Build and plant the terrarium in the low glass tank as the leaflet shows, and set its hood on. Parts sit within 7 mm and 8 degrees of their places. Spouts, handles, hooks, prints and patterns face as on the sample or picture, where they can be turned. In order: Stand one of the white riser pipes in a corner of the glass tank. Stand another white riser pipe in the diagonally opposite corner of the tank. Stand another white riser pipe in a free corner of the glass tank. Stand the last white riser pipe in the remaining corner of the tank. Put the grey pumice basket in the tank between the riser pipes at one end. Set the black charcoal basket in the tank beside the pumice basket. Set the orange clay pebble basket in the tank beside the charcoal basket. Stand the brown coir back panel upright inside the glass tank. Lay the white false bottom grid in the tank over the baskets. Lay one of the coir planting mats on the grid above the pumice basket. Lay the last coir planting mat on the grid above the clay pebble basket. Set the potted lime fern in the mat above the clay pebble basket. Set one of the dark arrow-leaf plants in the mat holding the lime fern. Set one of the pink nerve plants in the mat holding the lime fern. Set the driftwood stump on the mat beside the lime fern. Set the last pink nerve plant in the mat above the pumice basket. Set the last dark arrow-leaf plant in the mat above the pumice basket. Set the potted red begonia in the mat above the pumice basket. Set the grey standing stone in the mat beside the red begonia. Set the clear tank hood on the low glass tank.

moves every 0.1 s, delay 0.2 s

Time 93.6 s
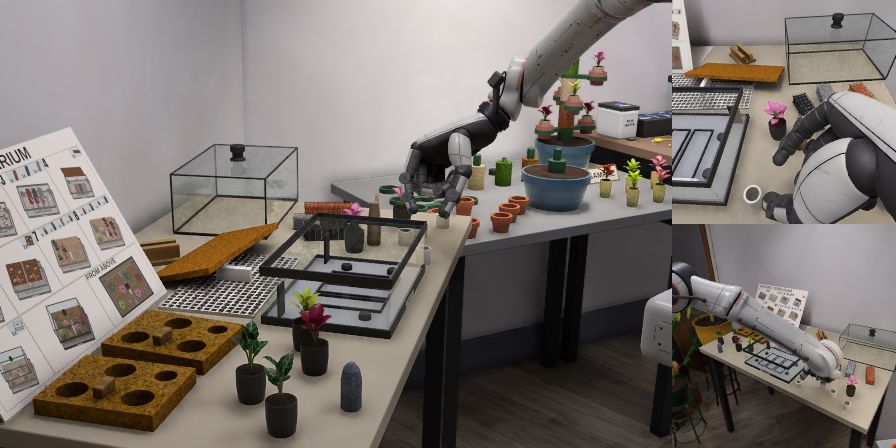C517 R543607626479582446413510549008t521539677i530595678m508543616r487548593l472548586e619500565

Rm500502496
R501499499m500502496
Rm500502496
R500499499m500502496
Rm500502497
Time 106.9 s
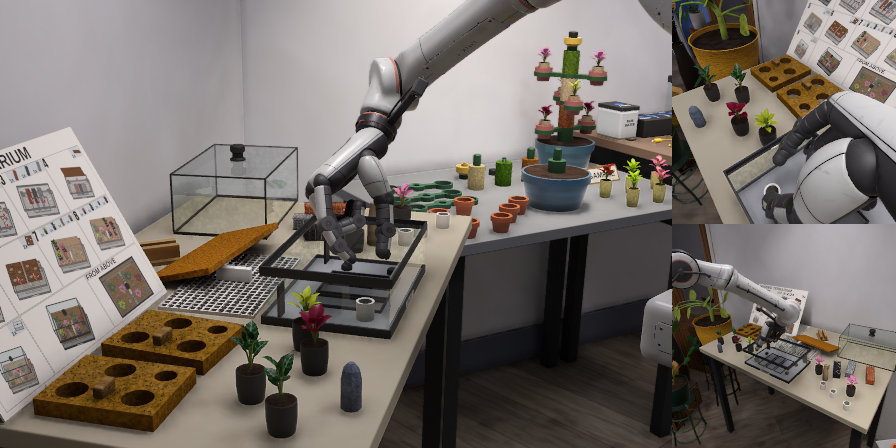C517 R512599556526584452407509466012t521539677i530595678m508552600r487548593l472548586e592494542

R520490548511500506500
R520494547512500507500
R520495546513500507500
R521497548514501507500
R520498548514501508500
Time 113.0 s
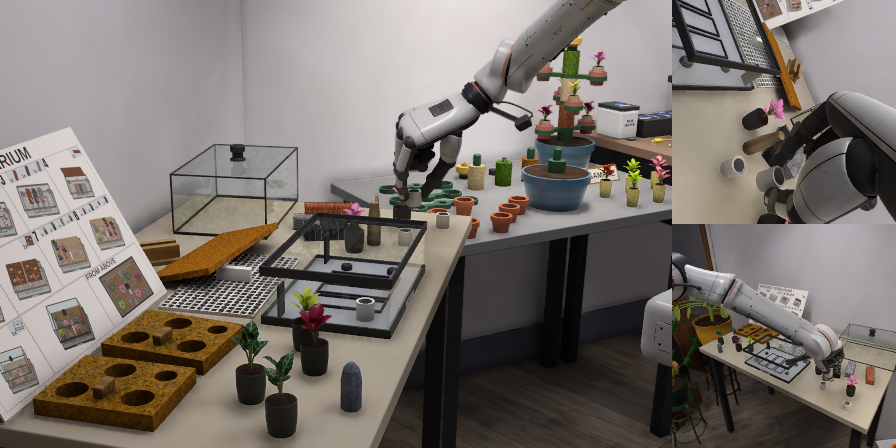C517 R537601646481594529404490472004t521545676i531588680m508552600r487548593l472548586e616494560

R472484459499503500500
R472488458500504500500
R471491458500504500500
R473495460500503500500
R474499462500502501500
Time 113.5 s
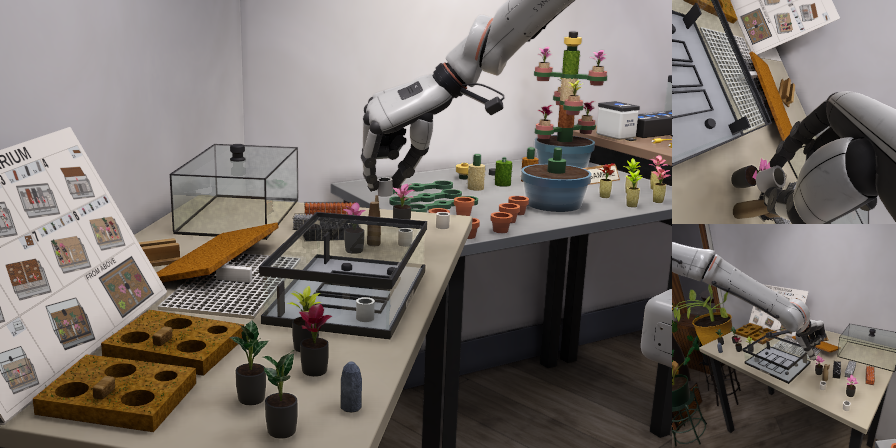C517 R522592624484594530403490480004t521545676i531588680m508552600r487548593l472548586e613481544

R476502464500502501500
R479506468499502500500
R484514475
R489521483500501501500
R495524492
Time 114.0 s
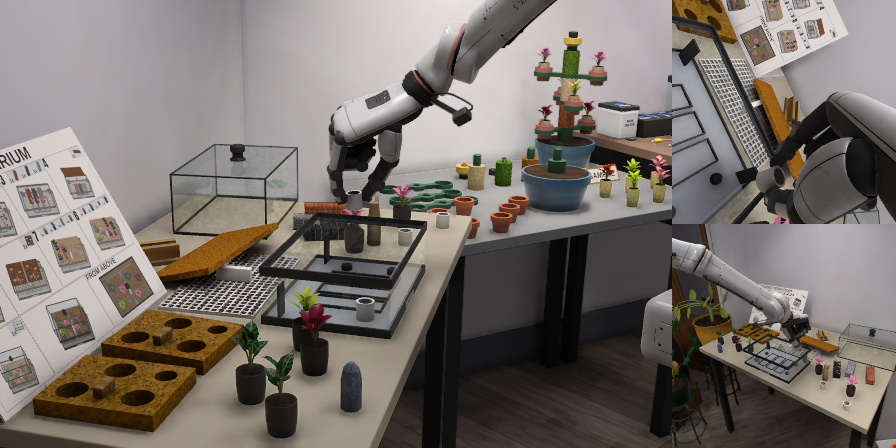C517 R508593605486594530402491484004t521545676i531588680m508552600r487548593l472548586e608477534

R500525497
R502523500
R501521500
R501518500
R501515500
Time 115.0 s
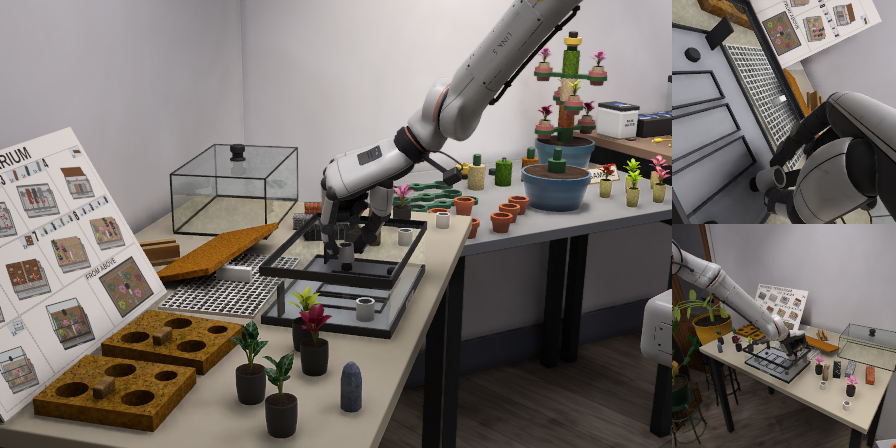C517 R506615602486594530402490485004t521545676i531588680m508552600r487548593l472548586e600485539

R502500500500500501500
R502501500499500502500
R502502500499500502500
R502502500499500502500
R502502500
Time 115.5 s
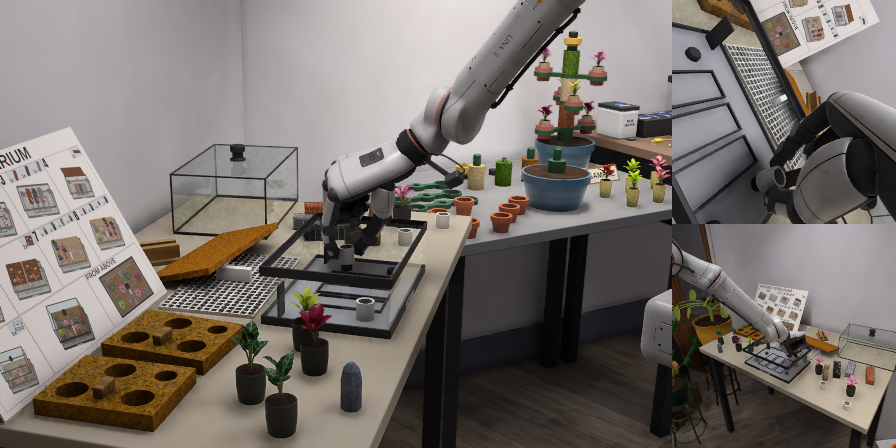C517 R506615602484594530402488485004t521545676i531588680m508552600r487548593l472548586e600485540

R501503500
R501504500
R501504500
hold
hold
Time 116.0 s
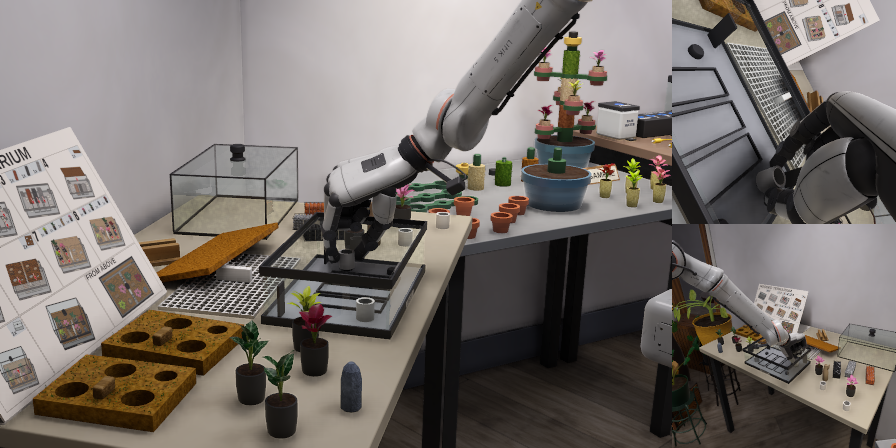C517 R506618602483594529402487485004t521545676i531588680m508552600r487548593l472548586e600486541

R501499499
hold
Rt500493500i500504500
Rt501492500
Rt502492500
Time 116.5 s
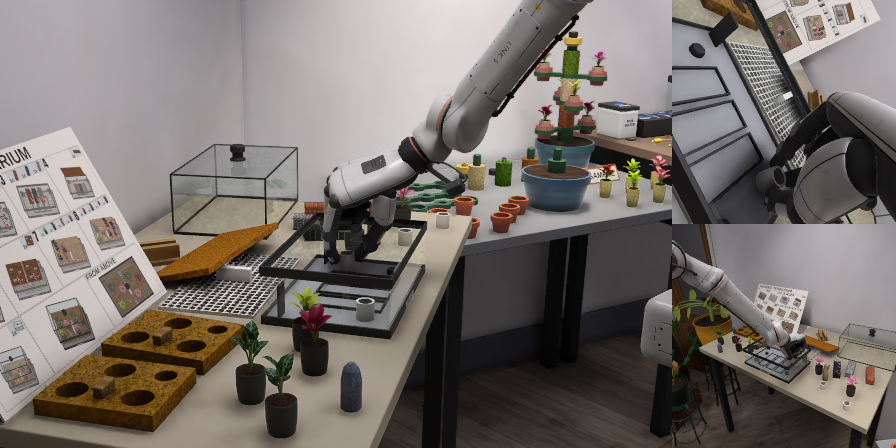C517 R506618602483594529402487485004t521545676i531588680m508552600r487548593l472548586e600487541

Rt500497500i500503500
Rt499501500i499503500
Rt499503500i499503500
Ri499503500
Ri500503500
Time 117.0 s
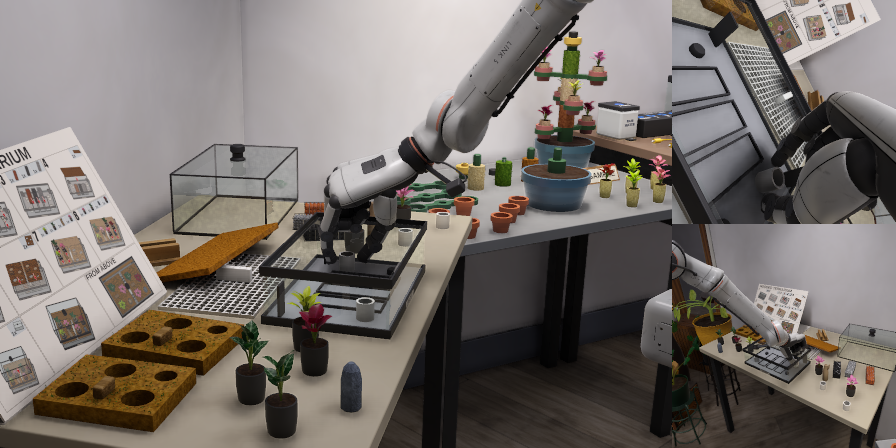C517 R506618602483594529402487485014t521538676i530595680m508552600r487548593l472548586e600487541

hold
Ri500501499
hold
Ri500499499
Ri500498499
R501498500
R501490500
R501481500
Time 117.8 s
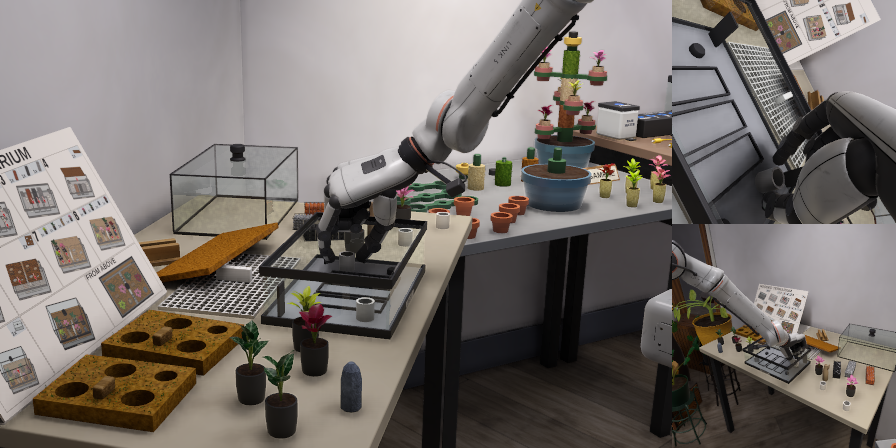C517 R506618602483594529402487485013t522539676i530596678m508552600r487548593l472548586e600487541

R501471500
R502465500
R503460503497503499500
R506459508494506498500
R512467517492509497500
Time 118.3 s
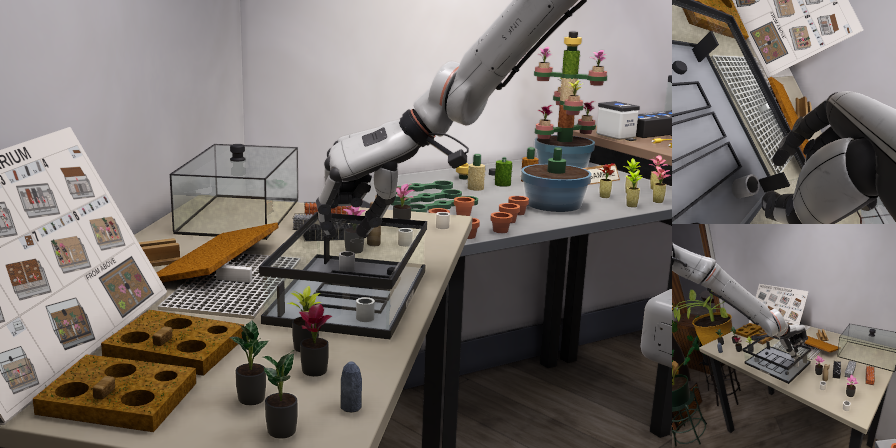C517 R506605602483594529402487485013t522539676i530595678m508552600r487548593l472548586e603481537

R517477524490512497500
R518487526488513497500
R518492526488513497500
R517495524488513498500
R517495523489514499500
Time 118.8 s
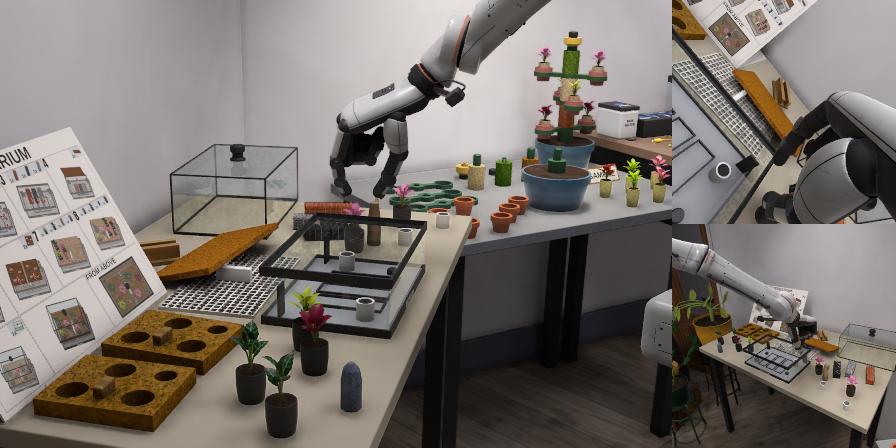C517 R514591613492599514401491508013t522540676i530595678m508552600r487548593l472548586e609478537

R517497523489514499500
R516499522489513500500
R516501522489513501500
R516501522489513501500
R517502521489513502500
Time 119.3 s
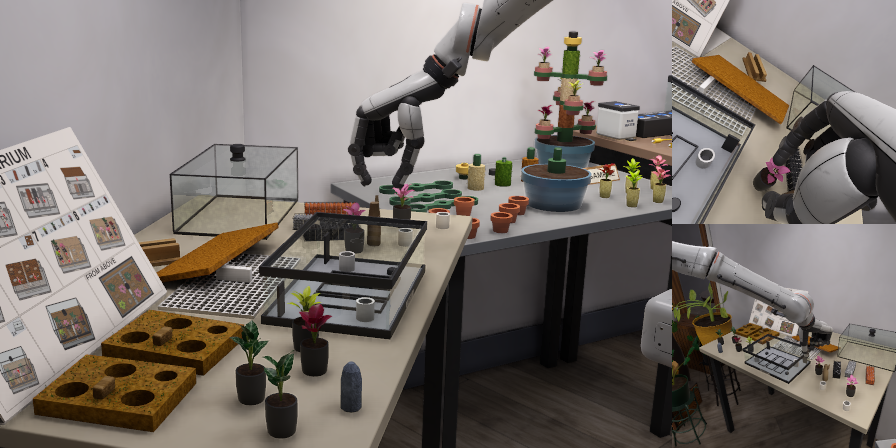C517 R523591624494600493406497534013t522540676i530595678m508552600r487548593l472548586e611482544

R517504521489513503500
R517506521489513503500
R517507521490513503500
R517510521490513504500
R517513521490513505500
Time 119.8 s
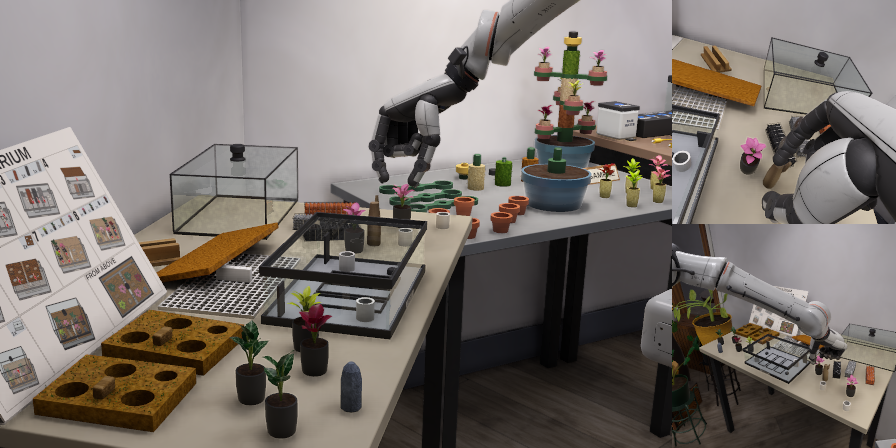C517 R532593635485595474418503557013t522540676i530595678m508552600r487548593l472548586e614488553

R517517520490513506500
R516521518491513506500
R513525514492512506500
R509527509493511505500
R504523503495508504500
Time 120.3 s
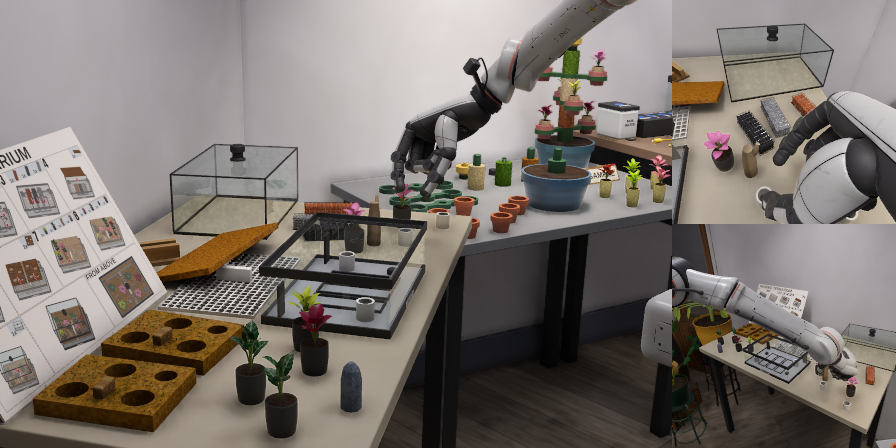C517 R539602646468586462433508574013t522540676i530595678m508552600r487548593l472548586e618497562

R501517499497505503500
R500509498
hold
hold
hold
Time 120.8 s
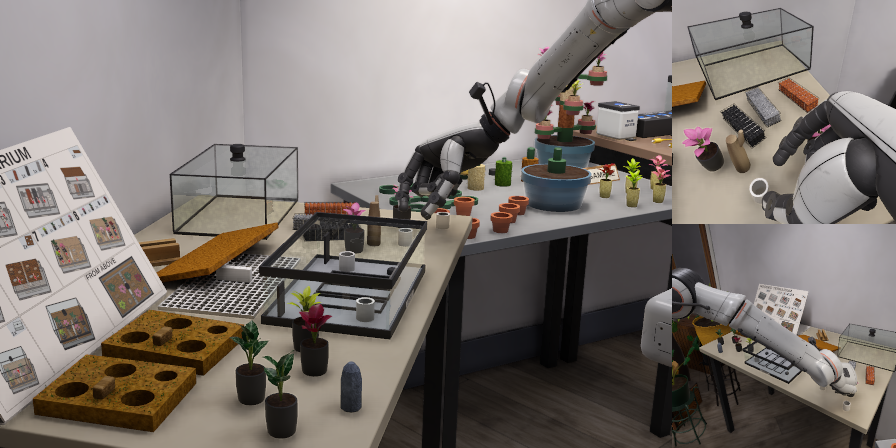C517 R540612647459581459441510580013t522540676i530595678m508552600r487548593l472548586e619503567

hold
R497507496
R495515492
R493518490
R493516491
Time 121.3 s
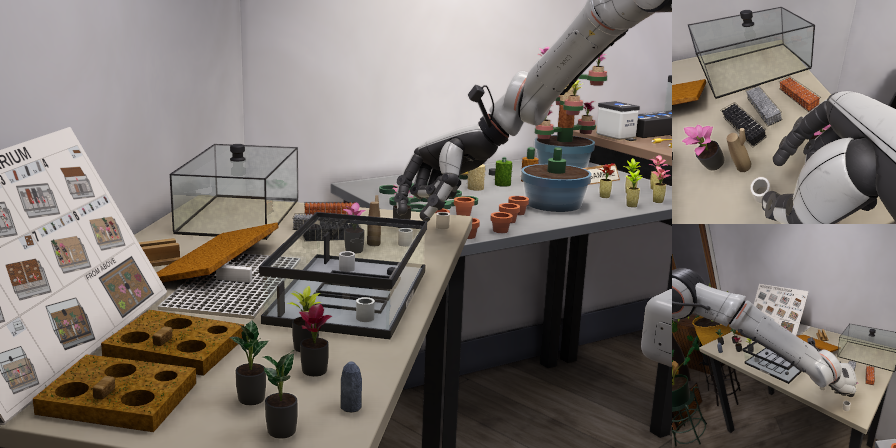C517 R539614646459581459440510580013t522540676i530595678m508552600r487548593l472548586e618503567

R494514491
R495510493
R497504496
hold
hold
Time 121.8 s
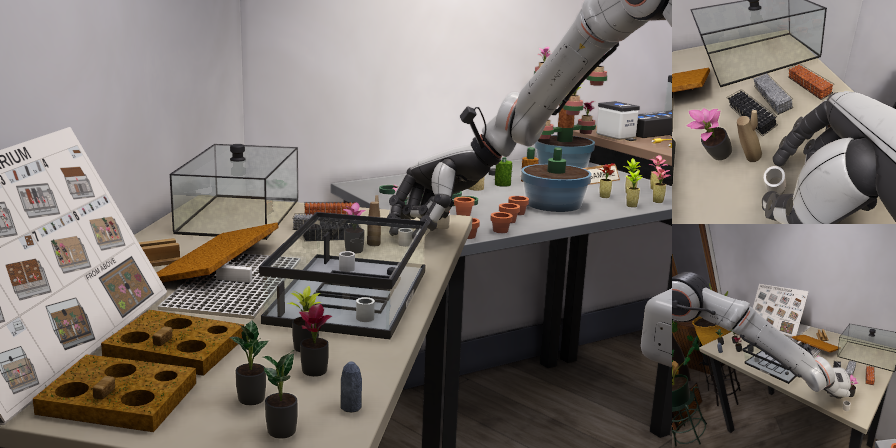C517 R536622642459581459440510580013t522540676i530595678m508552600r487548593l472548586e616506568

hold
R501499500t500505500i501496500
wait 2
Ri500497500
Ri500497500
Ri500497500
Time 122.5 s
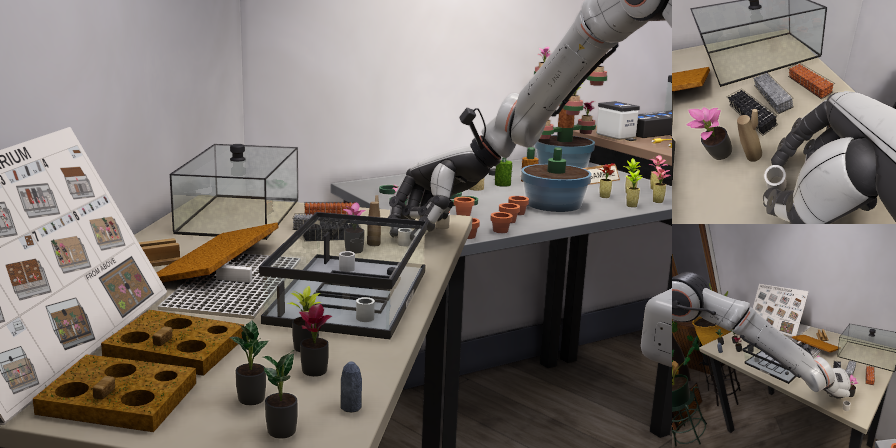C517 R536622642459582459441510580006t522544676i531592678m508552600r487548593l472548586e616506568

Rt500501500i500497500
Rt499502500i500497500
Rt499503500i500497500
Rt499504500i500497500
hold
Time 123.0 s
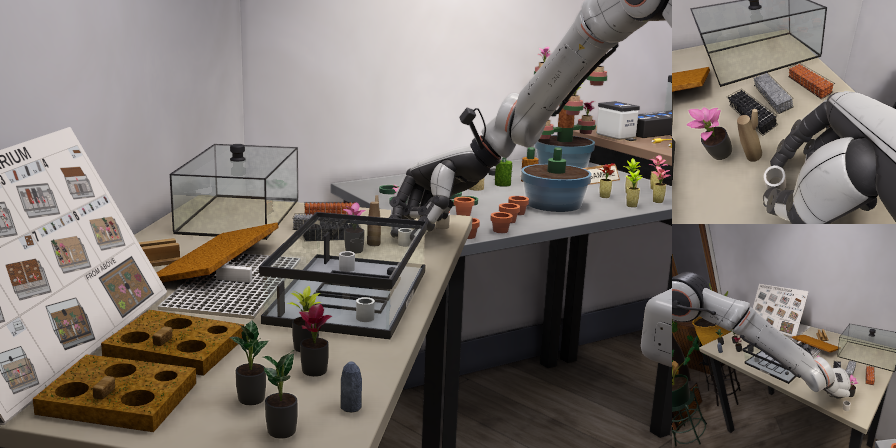C517 R536622642459582459441510580005t521544677i531589678m508552600r487548593l472548586e616506568

Rt500504499i500496500
R500498499t501504498
R500491499
R501482499
R501473499
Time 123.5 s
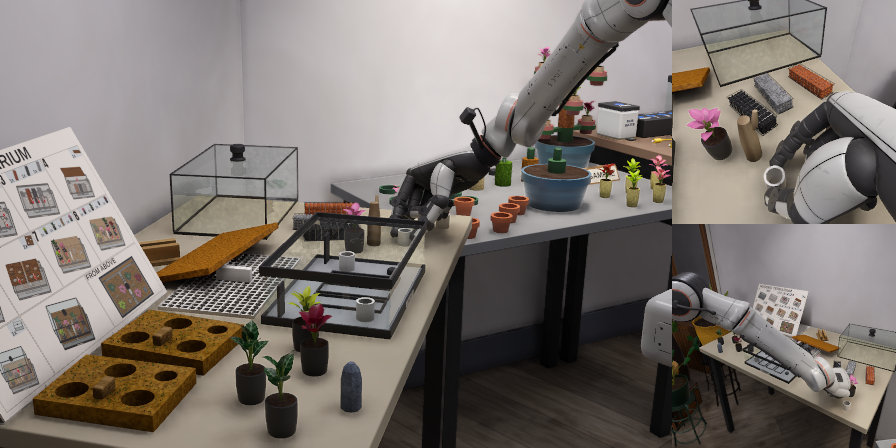C517 R536622642459582459441510580003t520546677i532588680m508552600r487548593l472548586e616506568

R500468498
R496464491
R492463482
R486467470500498500500
R481474461
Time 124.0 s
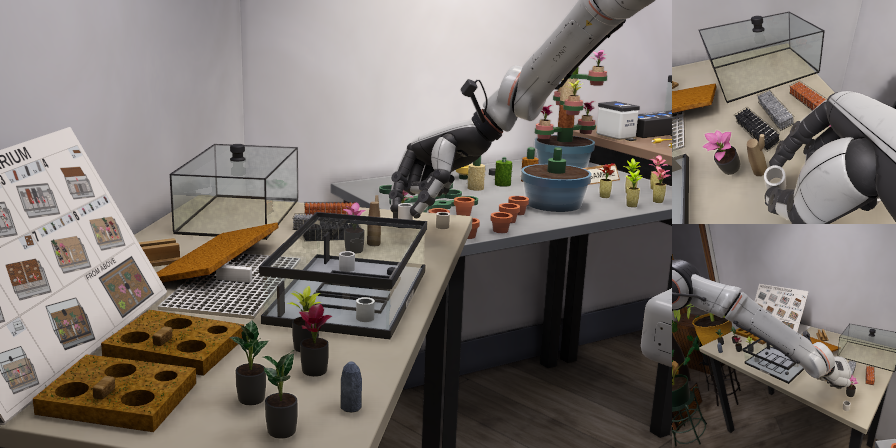C517 R535607641458581460441510580003t520546676i532588680m508552600r487548593l472548586e617497562

R478482455499497499500
R478487453
R478491453500497500500
R477494452
R478497453499497500500
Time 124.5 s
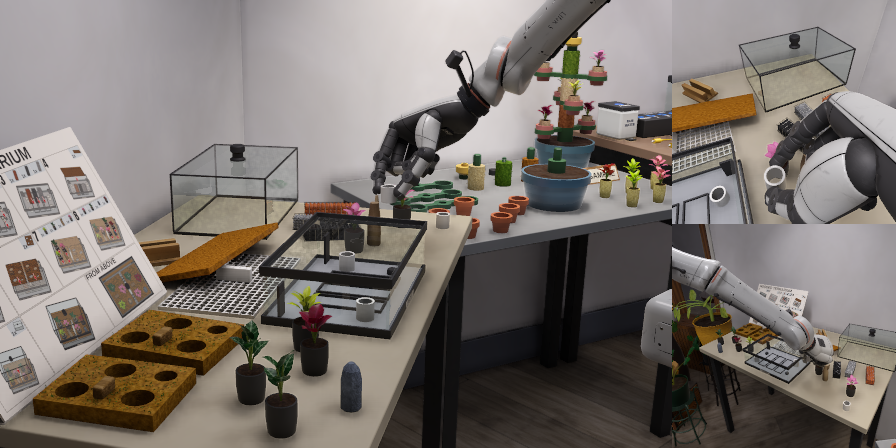C517 R525595620460582459439510579003t520546676i532588680m508552600r487548593l472548586e615483548

R478499452499496500500
R478501453
R478504453500497500500
R479506454499497501500
R480508456499497501500
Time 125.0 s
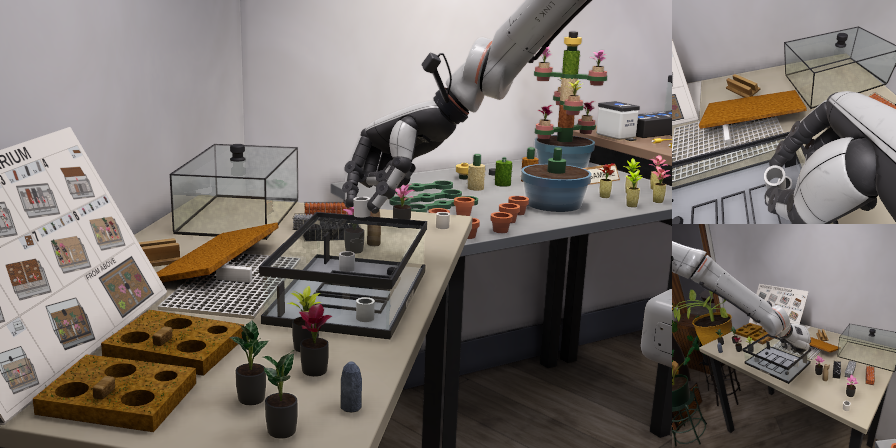C517 R512594594462582457435510575003t520546676i532588680m508552600r487548593l472548586e612476536

R482510461
R483511464500498500500
R486512469
R488513473
R491515477500499500500
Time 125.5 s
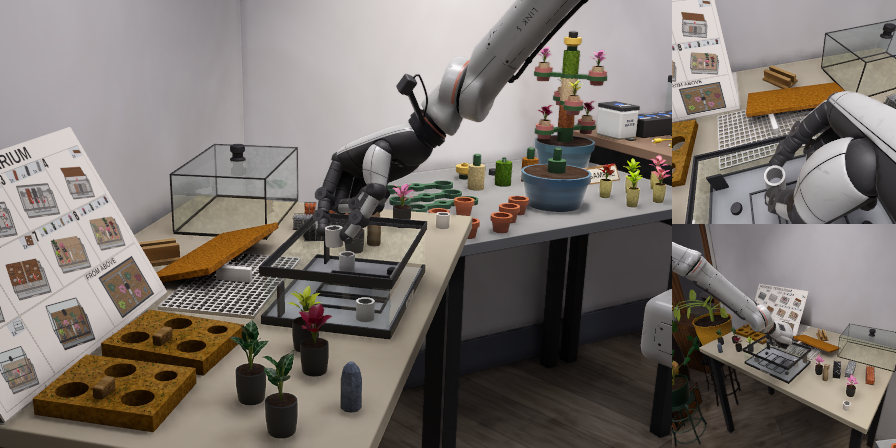C517 R501599571464582455432510572003t520546676i532588680m508552600r487548593l472548586e606475529

R492516480
R493515484500499501500
R495516488
R497516492
R498514495
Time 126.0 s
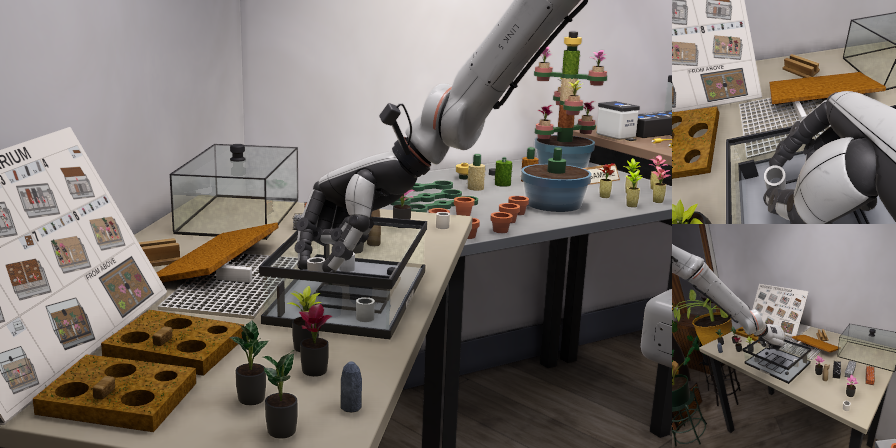C517 R495608559465582454430510571003t520546676i532588680m508552600r487548593l472548586e600478527

R500512497
R501509498
R501504499
R501500500
hold
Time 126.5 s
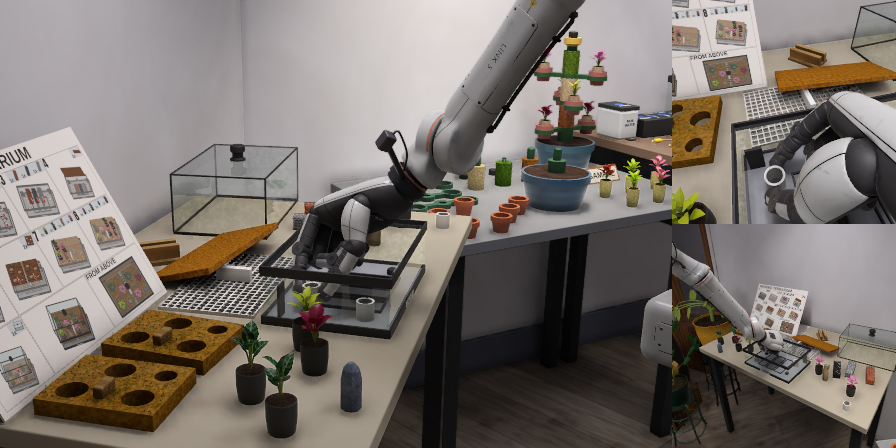C517 R494616556465582454430510571003t520546676i532588680m508552600r487548593l472548586e595482528

hold
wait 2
R502498500500499500500
hold
hold
R501499500
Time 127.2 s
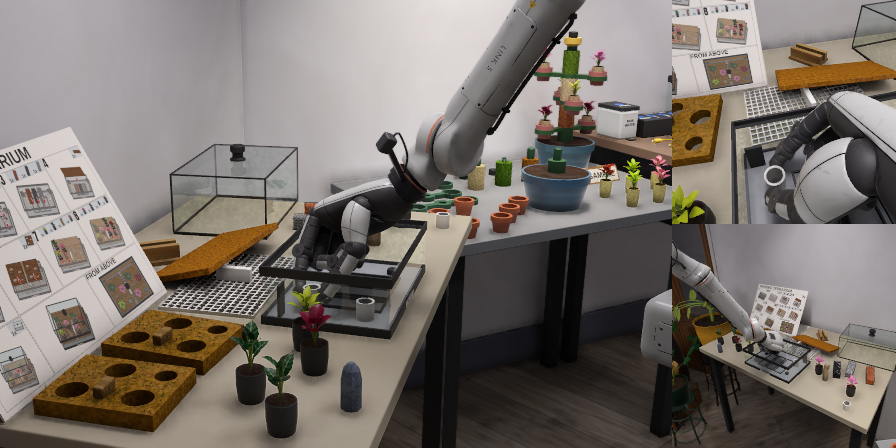C517 R494616556466582454430510570003t520546676i532588680m508552600r487548593l472548586e595482528

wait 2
R502501500
R502502500
R502502501
R501502501
R501503500
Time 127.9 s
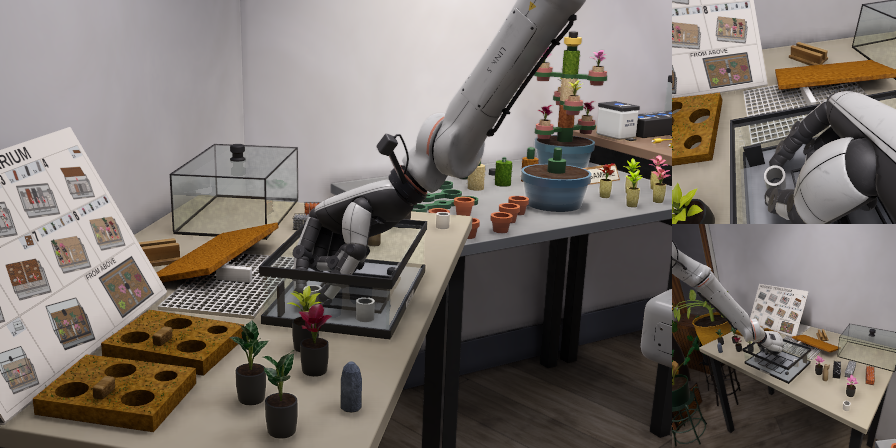C517 R494617556466582454430510570003t520546676i532588680m508552600r487548593l472548586e595482529

R502504499
R502503500
R501503500
hold
hold
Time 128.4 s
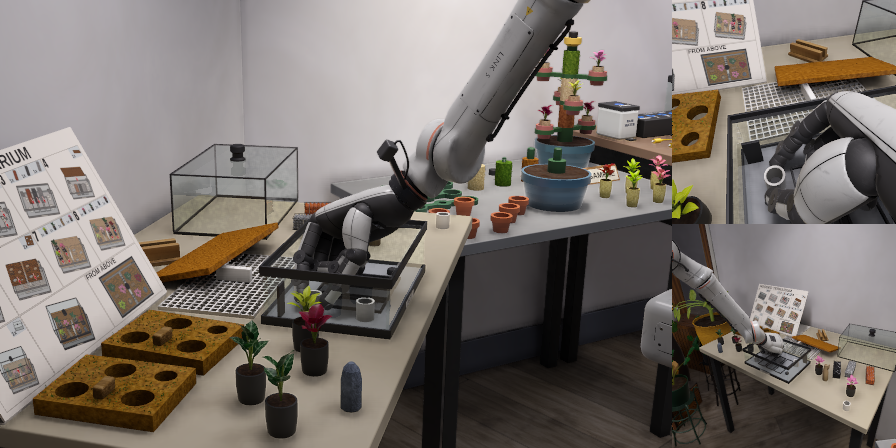C517 R494619556466582454430510570003t520546676i532588680m508552600r487548593l472548586e594484530

hold
hold
Rt502492500i500503500
Rt503492500
Rt504492500i500503500
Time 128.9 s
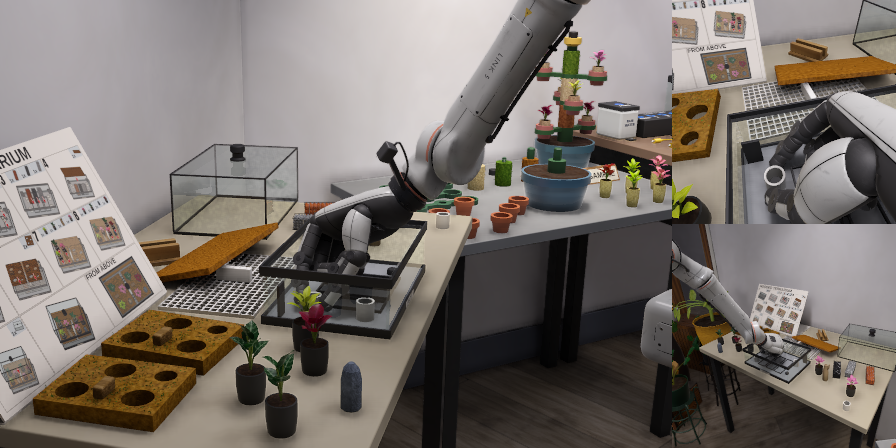C517 R494619556466582454430510570003t520545676i532588680m508552600r487548593l472548586e594484530

Rt500498500i499504500
Rt498501500
Ri499504499
Ri499503499
hold
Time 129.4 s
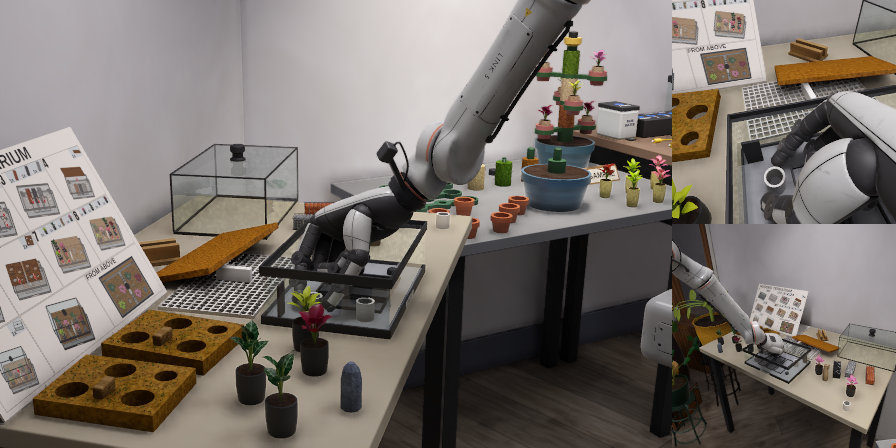C517 R494619556466582454430510570013t522538676i531594679m508552600r487548593l472548586e594484530

Ri500500499
hold
Rt500501501i500499500
hold
R501498500
R501490500
R502479500
R503469503500499501500
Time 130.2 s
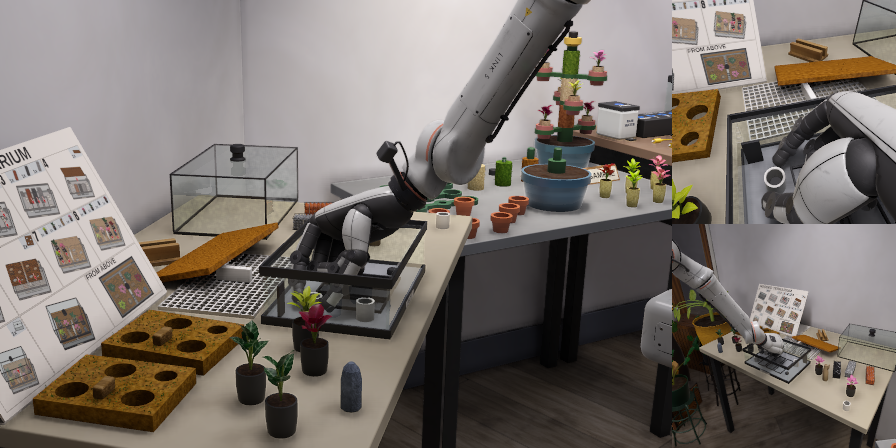C517 R494619556466582454430510570012t522540677i530595678m508552600r487548593l472548586e594484530

R505464509500498502500
R510464521
R515466534
R517471542499498499500
R518478545499497497500
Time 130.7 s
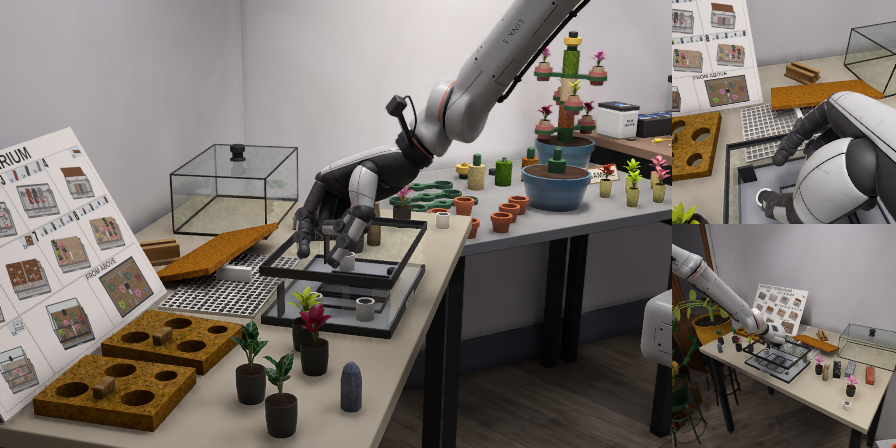C517 R497602563465581454429508569012t522540677i530595678m508552600r487548593l472548586e602477527

R518484547500498493500
R518487546501498491500
R518489545503498488500
R517490544505499486500
R515492542507500484500
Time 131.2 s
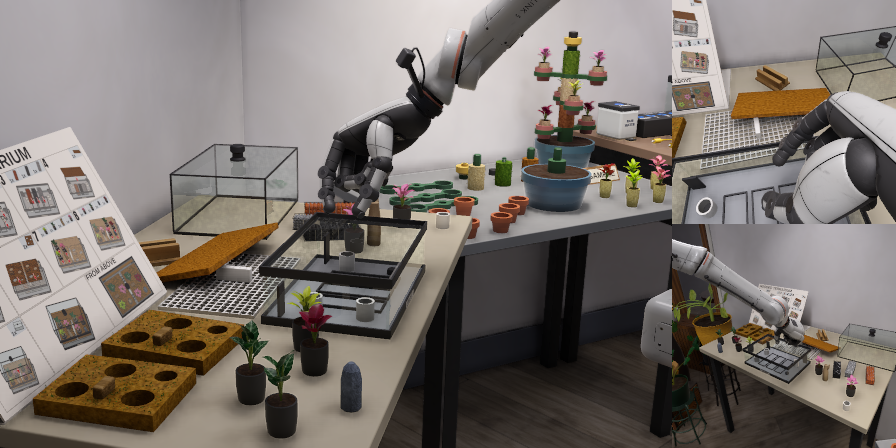C517 R507592588475585453427516567012t522540677i530595678m508552600r487548593l472548586e608477534

R515493540508502483500
R514495536509503483500
R512497532510503484500
R510498530511504484500
R510498529511506485500
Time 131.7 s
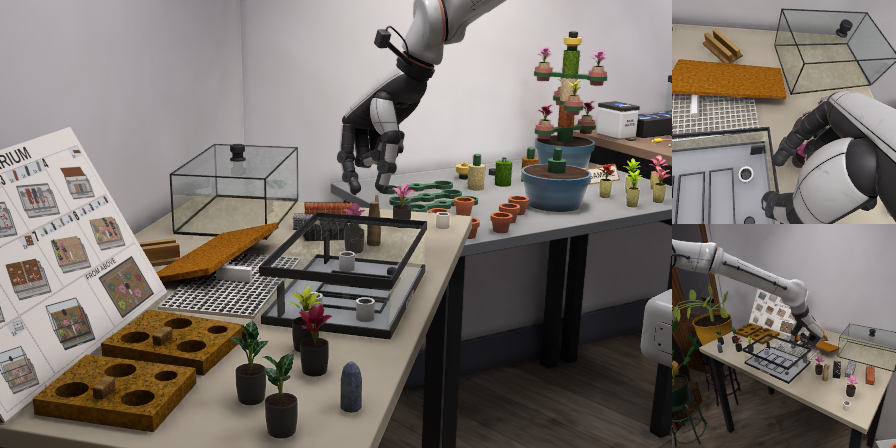C517 R517589611500593464437528572012t522540677i530595678m508552600r487548593l472548586e605482540

R510498528512507486500
R511500527513506486500
R510501525513506487500
R510502525513507488500
R510503526514508489500
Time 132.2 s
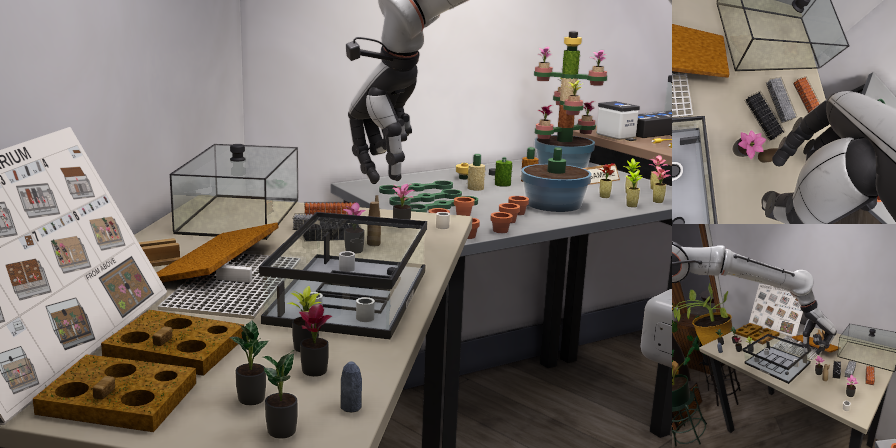C517 R524589629522596481455527585012t522540677i530595678m508552600r487548593l472548586e599489543

R510504525514507490500
R511504526515507490500
R513506527515507490500
R513509528515507491500
R514511529516507491500
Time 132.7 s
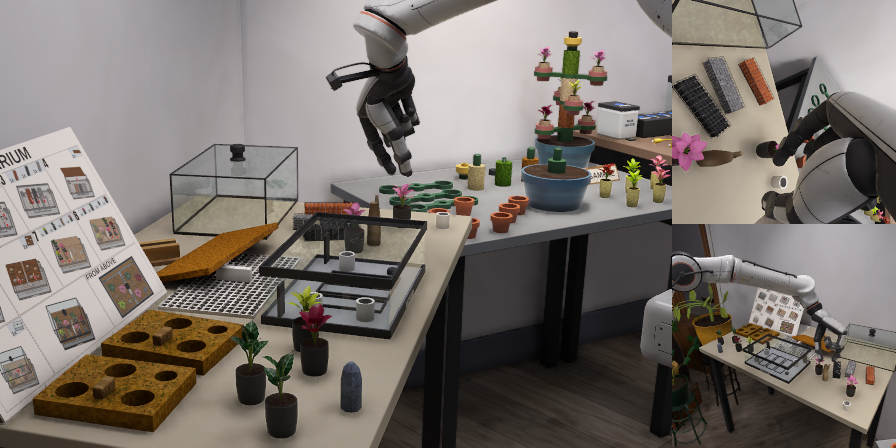C517 R531590645539592500473511596012t522540677i530595678m508552600r487548593l472548586e592496545

R516517529516506491500
R518526527514505492500
R520532519509503494500
R520533510
R518528505502499499500
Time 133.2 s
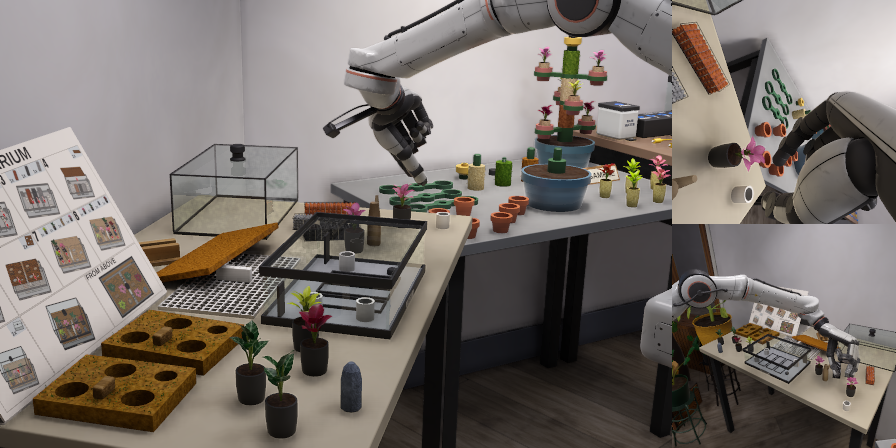C517 R541599662552583517486488598012t522540677i530595678m508552600r487548593l472548586e586510550

R514521503
R508511501
R503504499
hold
hold
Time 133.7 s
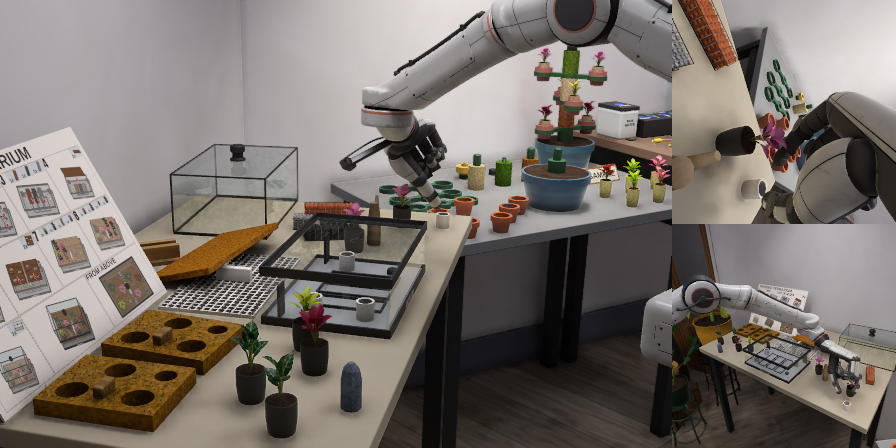C517 R548610665554582520486486598012t522540677i530595678m508552600r487548593l472548586e587513553

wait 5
R504504501
R508510503
R511514504
R512515504500500500500
R511514503
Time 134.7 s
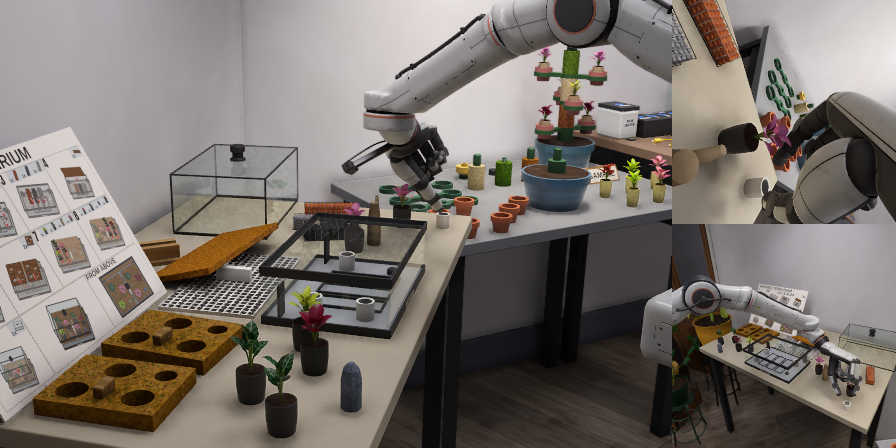C517 R550613666554582519486486598012t522540677i530595678m508552600r487548593l472548586e588514554

R509512502
R506508501
R505505501
R504502500
hold
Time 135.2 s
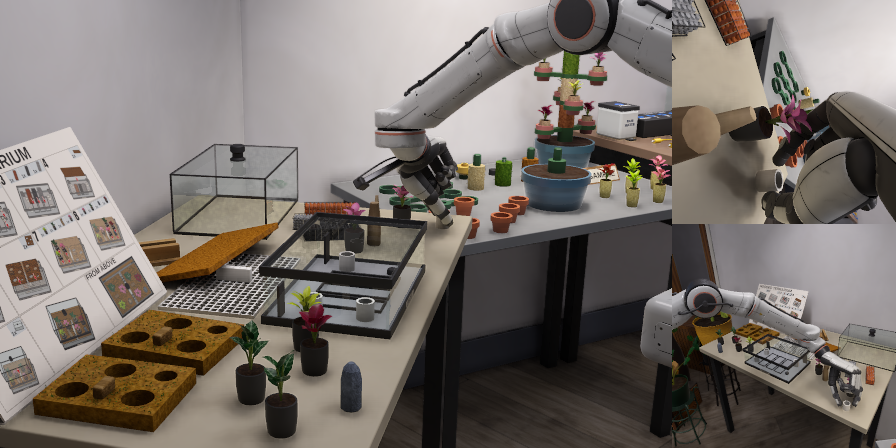C517 R554620667554582519486486598012t522540677i530595678m508552600r487548593l472548586e589516556

hold
hold
Rt500505499i500497500
Ri501496500
Rt500504500
Ri501497500
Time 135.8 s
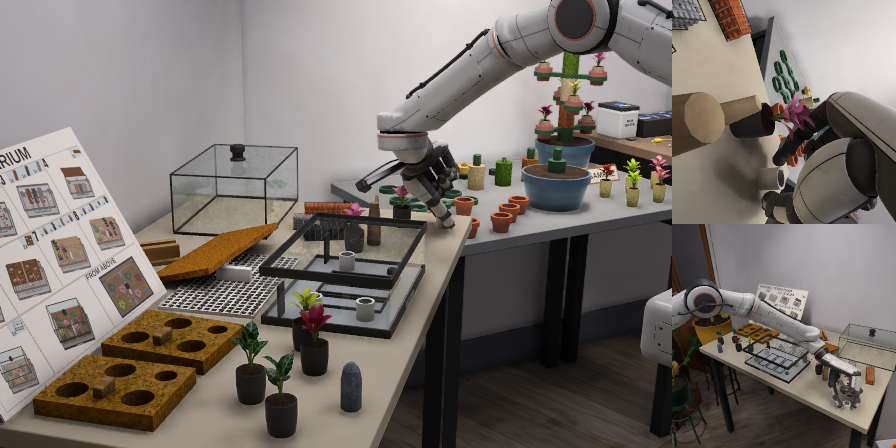C517 R555621668554582519486486598011t522541677i530594678m508552600r487548593l472548586e589516556

Ri500497500
Ri500497500
Ri500497500
Rt499502499i500497500
Ri500497500
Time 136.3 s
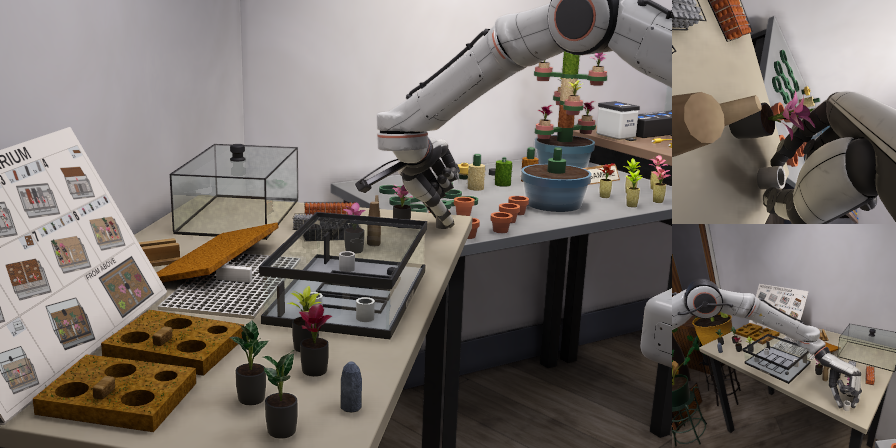C517 R555621668554582519486486598005t522544677i531589678m508552600r487548593l472548586e589516556

R501500500t499503499i500496500
Rt500504499i499496499
Ri499496499
R501498499t502505499
R501490499
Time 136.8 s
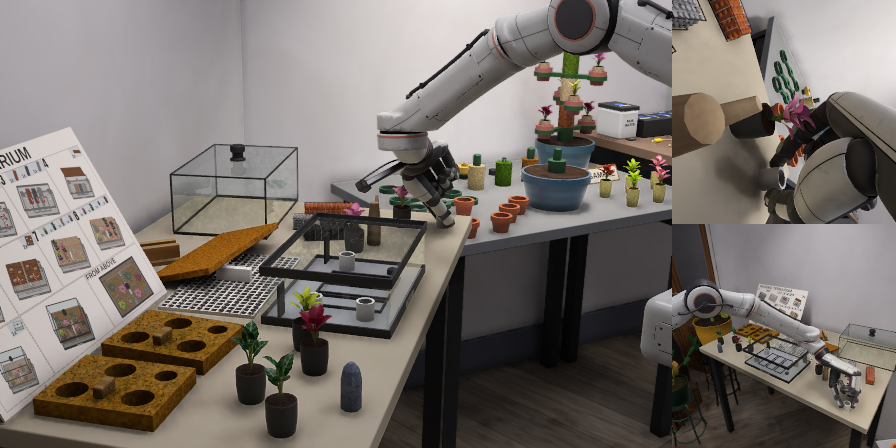C517 R555621668554582519486486598004t520544676i531587679m508552600r487548593l472548586e589516556

R500481499
R499473495500499500500
R497470490500498500500
R493467481500496500500
R490467472499495500500
